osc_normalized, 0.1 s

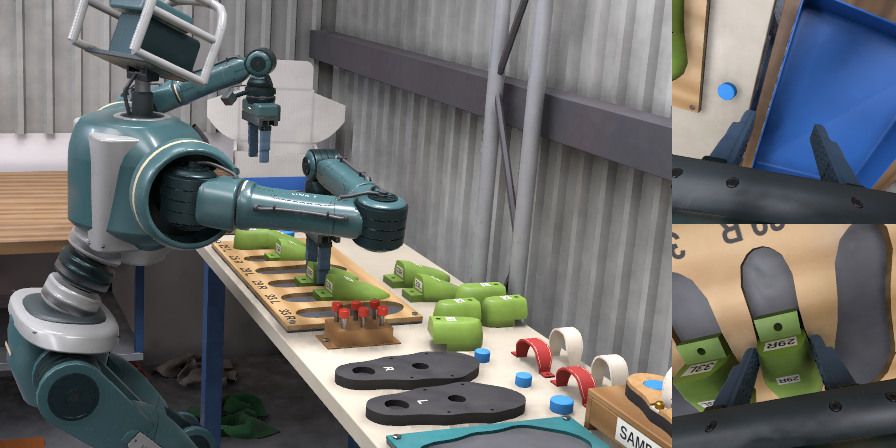R 349 -78 32, 0 0 -100, 7 100 0, 56. L 399 390 171, 1 0 -100, 0 100 0, 60. Base. Camera -468 -1900 633, 41 88 -24, 91 -41 5

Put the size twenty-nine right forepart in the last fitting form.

[0.000, 0.000, 0.000, 0.000, 0.000, 0.000, 0.13, 0.000, 0.000, 0.000, 0.000, 0.000, 0.000, -0.09, 0.000, 0.000, 0.000]
